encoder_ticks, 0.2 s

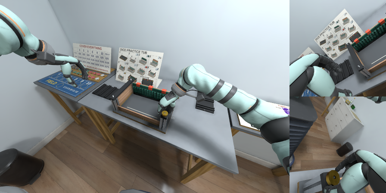R joints 81 37 -52 88 137 -98 -22, 470 -7 147, 0 0 -100, -44 90 0, 24, tips 13 14 105, 12 64 105, 5 36 62. L joints 53 103 -9 122 125 -100 75, 430 332 322, 0 0 -100, -100 0 0, 40, tips 13 -13 105, 20 -65 106, 6 -66 106. Torso joints 208. Base. Camera 170 19 517, 72 17 -67, 20 -98 -3
2966,2473,1457,3048,3605,934,1794,24,13,14,105,12,64,105,5,36,62,2656,3217,1946,3434,3471,913,2902,40,13,-13,105,20,-65,106,6,-66,106,208,0,0,2048

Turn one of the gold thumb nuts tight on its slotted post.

2952,2511,1455,3122,3505,1036,1917,24,12,14,104,12,64,105,5,36,62,2657,3217,1945,3435,3472,912,2904,41,13,-13,105,20,-65,106,6,-66,106,208,0,0,2048
